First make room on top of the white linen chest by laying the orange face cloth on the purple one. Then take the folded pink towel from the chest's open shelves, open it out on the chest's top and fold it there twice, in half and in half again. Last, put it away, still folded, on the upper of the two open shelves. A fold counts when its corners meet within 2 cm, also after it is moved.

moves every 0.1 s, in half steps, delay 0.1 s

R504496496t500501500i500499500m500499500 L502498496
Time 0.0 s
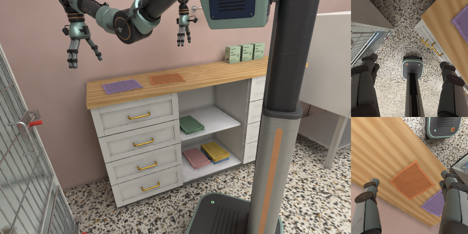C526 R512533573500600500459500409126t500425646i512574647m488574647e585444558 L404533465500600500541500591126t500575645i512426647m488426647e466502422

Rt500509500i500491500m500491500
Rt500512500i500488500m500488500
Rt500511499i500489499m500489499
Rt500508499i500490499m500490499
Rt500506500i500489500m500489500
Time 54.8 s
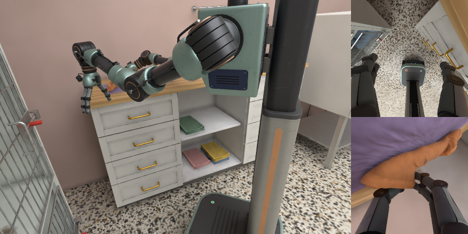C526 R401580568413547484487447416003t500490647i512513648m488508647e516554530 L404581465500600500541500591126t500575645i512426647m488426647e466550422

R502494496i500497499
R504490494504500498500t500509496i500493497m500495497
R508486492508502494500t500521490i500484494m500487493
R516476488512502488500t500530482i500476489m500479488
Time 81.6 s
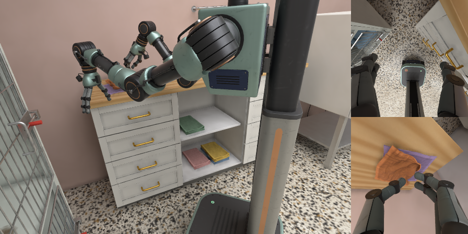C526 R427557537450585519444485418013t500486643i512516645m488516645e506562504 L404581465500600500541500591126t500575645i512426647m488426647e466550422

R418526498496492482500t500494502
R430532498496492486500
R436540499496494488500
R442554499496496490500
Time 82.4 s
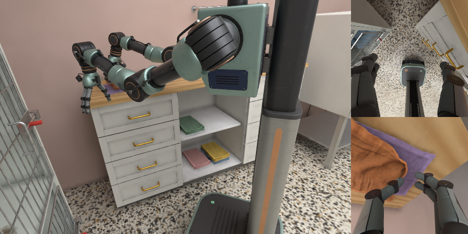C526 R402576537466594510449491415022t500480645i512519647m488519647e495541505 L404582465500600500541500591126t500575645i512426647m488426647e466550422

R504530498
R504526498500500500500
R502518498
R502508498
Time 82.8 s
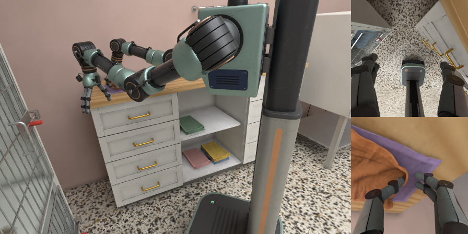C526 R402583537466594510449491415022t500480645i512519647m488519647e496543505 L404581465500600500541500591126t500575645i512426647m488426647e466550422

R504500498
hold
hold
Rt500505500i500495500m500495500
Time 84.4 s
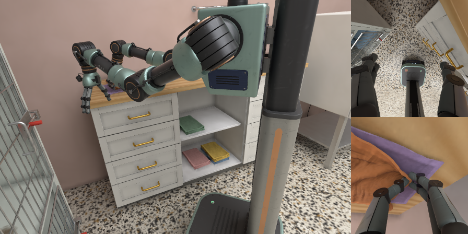C526 R402583537466594510449491415000t500492646i512505648m488503647e496544505 L404581465500600500541500591126t500575645i512426647m488426647e466550422

hold
hold
R504498500t500531480
hold
R504496500
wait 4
R504494498502498500500
R502486496502494500500
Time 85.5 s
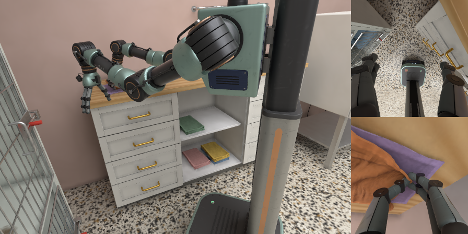C526 R402583538466593510449491415000t500493646i512504648m488503647e496544505 L404581465500600500541500591126t500575645i512426647m488426647e466550422

R502476490504488498500
R500460484510480498500
R498454478514472498500
R498460478518468498500
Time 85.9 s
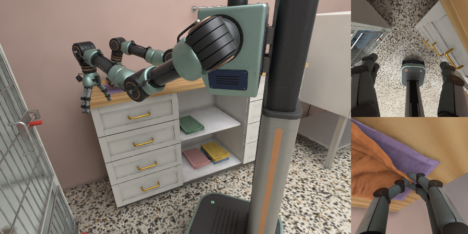C526 R402577536466593511459496409000t500493646i512504648m488503647e495542503 L404582465500600500541500591126t500575645i512426647m488426647e466550422

R499476476520468498500
R498492478524470503500
R498500478526472505500
R498502478526476507500
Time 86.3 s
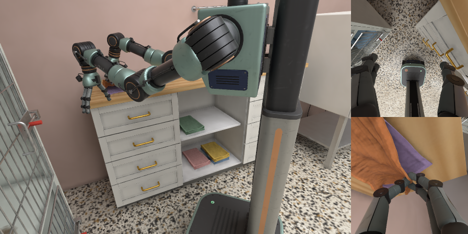C526 R401573531462591518481511402000t500493646i512504648m488502647e496547498 L404582465500600500541500591126t500575645i512426647m488426647e466550422

R498502480526476509500
R500506482528474511500
R500508482526472509500
R502510486524470507500
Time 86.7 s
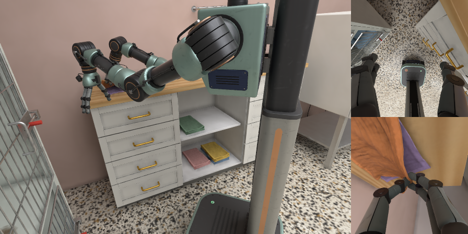C526 R400575527451583527501532405000t500493646i512504648m488502647e500557490 L404581465500600500541500591126t500575645i512426647m488426647e466550422

R504514490520470504500
R510524492518470502500
R512528494516474502500
R510522498510482502500
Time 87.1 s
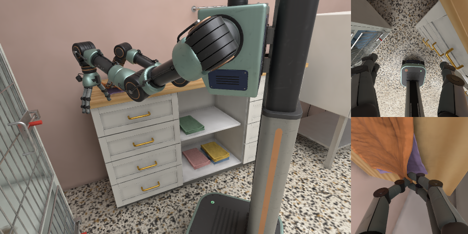C526 R401579525444578527518543412000t500493646i512505648m488502647e505564487 L404581465500600500541500591126t500575645i512426647m488426647e466550422

R506514498506490500500
R504504498502496500500
R502500498
hold
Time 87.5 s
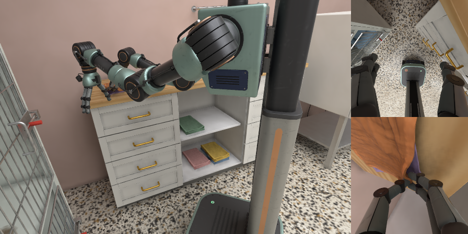C526 R402582525441577526523547415000t500493646i512505648m488502647e506566486 L404581465500600500541500591126t500575645i512426647m488426647e466550422

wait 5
Rt500529481i500475486m500477487
Rt500516489i500489492m500491493
Rt500491498i500512498m500515499
Rt500474500i500524499m500528500
Rt500470501i500527500m500527501
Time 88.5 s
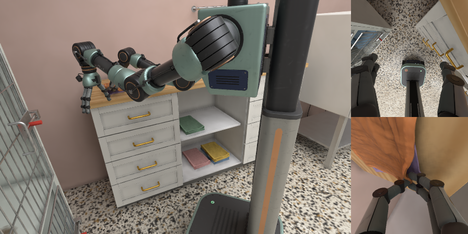C526 R402582525441577526523547415002t500490644i512509645m488509645e506566486 L404581465500600500541500591126t500575645i512426647m488426647e466550422

Rt500480501i500521501m500521501
Rt500493500i500510500m500509500
Ri500503500
hold
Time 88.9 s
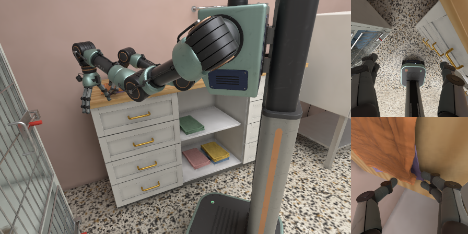C526 R402582525441577526523547415050t500465645i512533646m488533647e506566486 L404581465500600500541500591126t500575645i512426647m488426647e466550422

Rt500501500
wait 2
R502496498
R504496492496500498500
R510496484490500496500
R519494472480500496500
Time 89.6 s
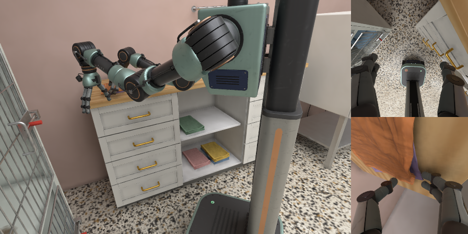C526 R402581524443579523524543413050t500466645i512533646m488533646e506566487 L404581465500600500541500591126t500575645i512426647m488426647e466550422

R525492465474502495500
R533488465470510495500
R539488469470518495500
R542488479472522495500
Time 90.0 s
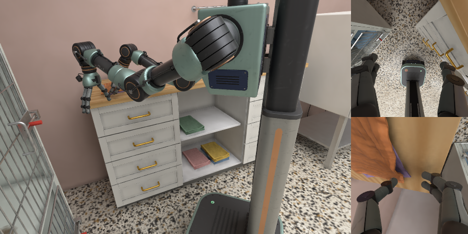C526 R409580516446584510518524405050t500466645i512533646m488533646e507567486 L404581465500600500541500591126t500575645i512426647m488426647e466550422

R544488487474526497500
R542486491476528497500
R544488493476528497500
R544490495478528498500
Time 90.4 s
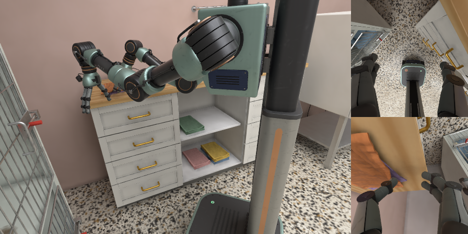C526 R418578514449586505499505400050t500466645i512533646m488533646e510570486 L404581465500600500541500591126t500575645i512426647m488426647e466550422

R544490497478530498500
R542490497478530498500
R544492497478530498500
R546494497478530498500
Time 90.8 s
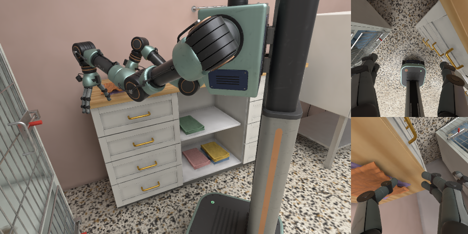C526 R429576513452588501474487404050t500466645i512533646m488533646e513573486 L404581465500600500541500591126t500575645i512426647m488426647e466550422

R548496497478530498500
R548498497478530500500
R548498495478528504500
R548500495478528506500
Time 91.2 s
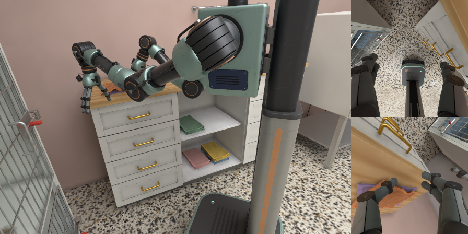C526 R439576513450587498454471416050t500466645i512533646m488533646e519578487 L404581465500600500541500591126t500575645i512426647m488426647e466550422

R548502495476528507500
R548502495476526509500
R548502495476526509500
R548502495476526507500
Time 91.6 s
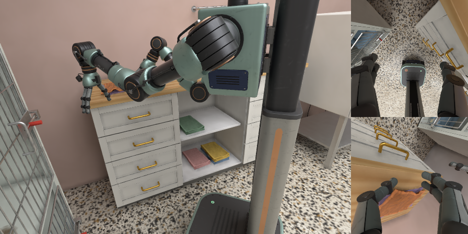C526 R448576512445583493442456431050t500466645i512533646m488533646e529585490 L404581465500600500541500591126t500575645i512426647m488426647e466550422

R550504495476526505500
R552504497476528503500
R552504497476528501500
R550504497474526497500
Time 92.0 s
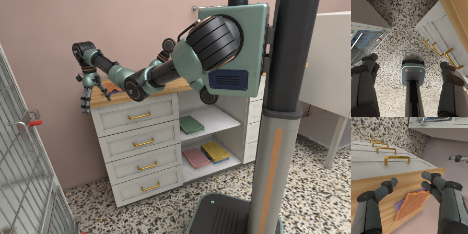C526 R458577512441580491432444453050t500466645i512533646m488533646e542589497 L404581465500600500541500591126t500575645i512426647m488426647e466550422

R546504497476524495500
R528502499486514496500
hold
hold
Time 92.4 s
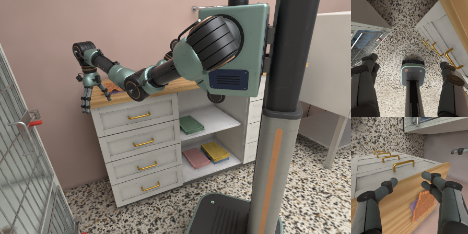C526 R465578511441580488426441468050t500466645i512533646m488533646e550590503 L404581465500600500541500591126t500575645i512426647m488426647e466550422

hold
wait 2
R500500498
hold
hold
